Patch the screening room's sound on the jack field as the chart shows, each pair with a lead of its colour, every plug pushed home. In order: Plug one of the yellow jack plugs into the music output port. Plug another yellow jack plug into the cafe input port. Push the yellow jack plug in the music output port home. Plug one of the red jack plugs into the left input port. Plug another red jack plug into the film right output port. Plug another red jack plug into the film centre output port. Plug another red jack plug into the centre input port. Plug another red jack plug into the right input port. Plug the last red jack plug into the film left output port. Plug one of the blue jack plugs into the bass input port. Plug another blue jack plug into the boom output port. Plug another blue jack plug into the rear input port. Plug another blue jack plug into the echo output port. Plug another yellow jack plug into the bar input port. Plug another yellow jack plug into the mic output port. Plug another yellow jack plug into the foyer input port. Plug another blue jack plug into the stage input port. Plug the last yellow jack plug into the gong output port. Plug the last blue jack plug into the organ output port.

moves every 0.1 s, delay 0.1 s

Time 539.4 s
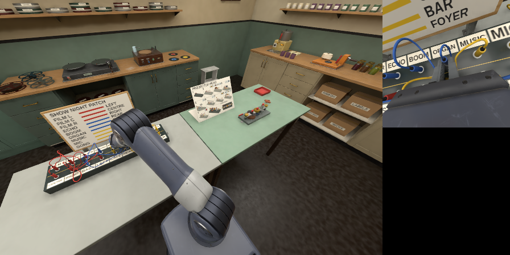C545 R384674386467577554586500552013e453568318 E469545

hold
hold
hold
R501498499
R502494497
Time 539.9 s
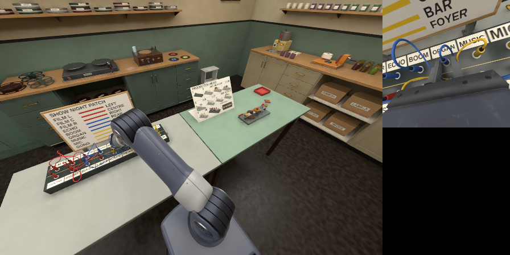C545 R384673386467577554586500552025e453568318 E469545

R504486493
R508475488
R511465483
R513459479501500501500
R514456474501501501540
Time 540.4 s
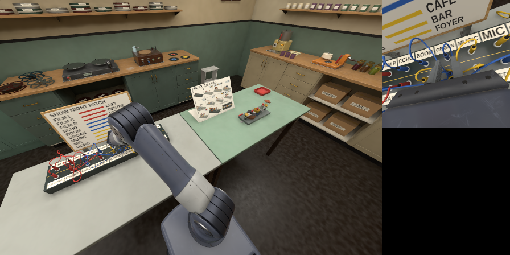C545 R388659378467577555585500552026e459555311 E469545

R513459470501502501540
R511464464501503502540
R511473458502503502540
R510480453502502502540
R510489450501501501540
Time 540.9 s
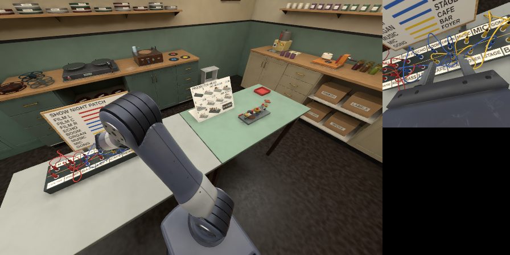C545 R394641358466574559587501549066e470540296 E469545

R510496449501499500540
R510502448502498500535
R511507449502498501500
R510511453502498501500
R508512462502498501500
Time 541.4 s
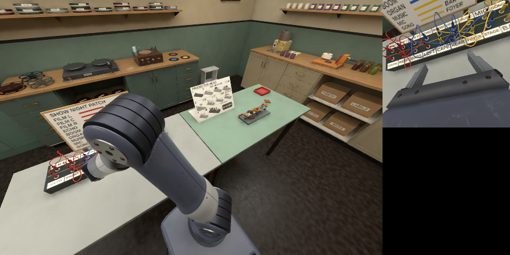C545 R399642333464571560586500551106e473536285 E469545

R505511474502499501500
R504508485
hold
R502501499
R501500500
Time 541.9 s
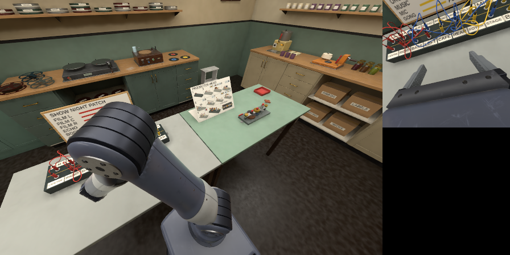C545 R401646323463569562586500552110e471536279 E469545

hold
hold
hold
R501500501
hold
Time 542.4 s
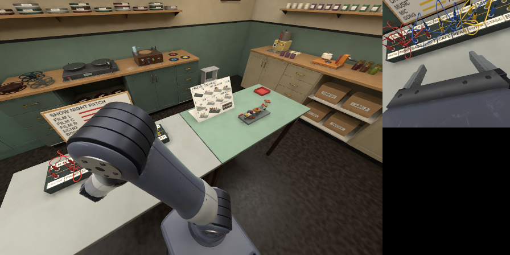C545 R401647322463570562586500552110e471536279 E469545

hold
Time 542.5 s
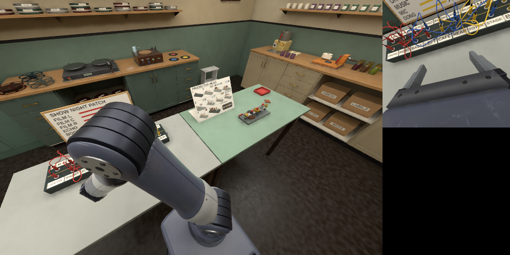C545 R401647323463570562586500552110e471536280 E469545

hold
hold
hold
hold
hold
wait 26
done
